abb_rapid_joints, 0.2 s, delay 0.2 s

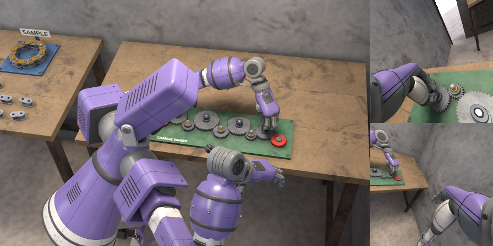R joints 84 102 8 118 111 -102 30, 320 -364 307, 0 0 -100, 100 0 0, 96, tips 15 -12 123, 21 106 124, 4 106 125, -13 107 122. L joints 110 14 -53 63 91 -86 -49, 602 -18 64, 0 -4 -100, 3 100 -4, 7, tips 15 -37 123, 24 -57 124, 6 -61 125, -10 -40 65. Torso joints 298. Base. Camera -134 -956 1390, 27 61 -74, 88 -47 -6
T_ROB_R: MoveAbsJ [83.6,102.4,8.5,118.4,110.9,-101.8,30.2], vmax, fine, tool0;
T_ROB_R: g_MoveTo 96.0;
T_ROB_R: Set_thumb [14.9,-12.0,123.1];
T_ROB_R: Set_index [21.1,105.6,124.2];
T_ROB_R: Set_middle [3.9,106.3,125.3];
T_ROB_R: Set_ring [-12.5,106.7,121.6];
T_ROB_L: MoveAbsJ [109.9,13.8,-52.8,62.8,90.7,-85.8,-48.6], vmax, fine, tool0;
T_ROB_L: g_MoveTo 7.2;
T_ROB_L: Set_thumb [15.1,-37.1,123.5];
T_ROB_L: Set_index [23.7,-57.5,124.5];
T_ROB_L: Set_middle [5.8,-61.1,125.3];
T_ROB_L: Set_ring [-10.0,-40.1,64.7];
Set_torso [298.0];
Set_base [0.0,0.0,0.0];

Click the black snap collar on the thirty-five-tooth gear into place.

T_ROB_R: MoveAbsJ [83.1,102.5,8.6,118.3,110.8,-101.5,30.1], vmax, fine, tool0;
T_ROB_L: MoveAbsJ [108.5,13.9,-53.0,62.7,89.9,-84.7,-49.2], vmax, fine, tool0;
T_ROB_L: g_MoveTo 0.0;
T_ROB_L: Set_thumb [17.0,-51.3,118.4];
T_ROB_L: Set_index [22.6,-52.1,122.4];
T_ROB_L: Set_middle [5.8,-52.2,121.3];
T_ROB_L: Set_ring [-10.0,-40.1,60.4];
